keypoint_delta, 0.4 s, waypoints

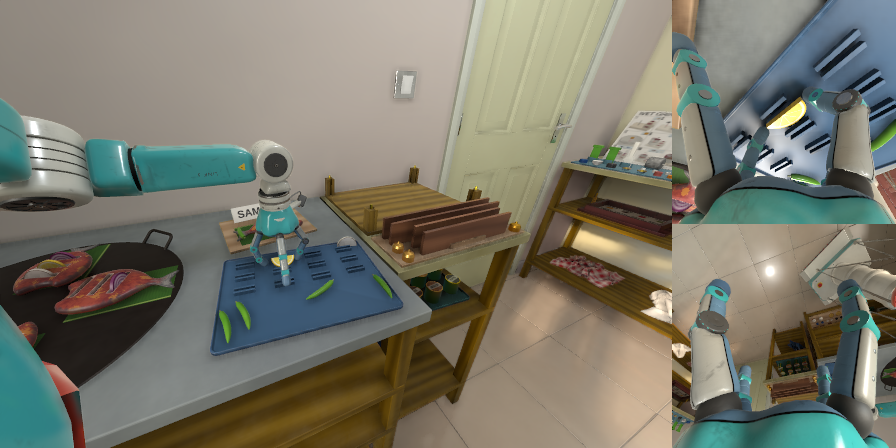R 435 -90 -163, 0 100 0, -77 0 64, 126, tips 0 -73 123, 72 0 123, 0 72 123, -72 0 123. L -120 316 453, -1 100 0, 96 0 30, 56, tips 0 35 123, 94 0 110, 0 -35 123, -97 0 108. Base. Head 40 27. Camera 333, 0 45 89, 100 0 0

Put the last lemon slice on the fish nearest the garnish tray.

R500500500i500500500 L494500498504500502495501499t500500500i503500498m500500500r500500500 B500500500
